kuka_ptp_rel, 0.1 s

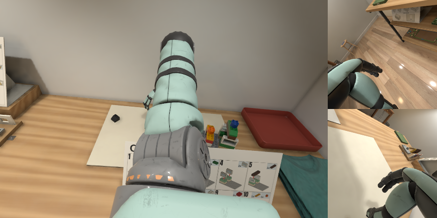R joints -26 111 -63 63 16 86 14, 120 -708 899, 1 -2 -100, 87 50 0, 43, tips 12 11 104, 20 67 105, 5 67 105. L joints -9 -7 -19 144 26 -123 47, 306 152 857, -9 0 -100, -100 0 9, 81, tips 13 10 103, 18 -89 104, 3 -89 105. Torso joints 255. Base. Head -84 38. Camera 59 -89 1393, 1 -78 -62, -99 -11 11

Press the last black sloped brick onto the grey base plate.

R: PTP_REL {A1 2.04, A2 0.01, A3 1.82, A4 0.87, A5 0.98, A6 -5.99, A7 9.34}
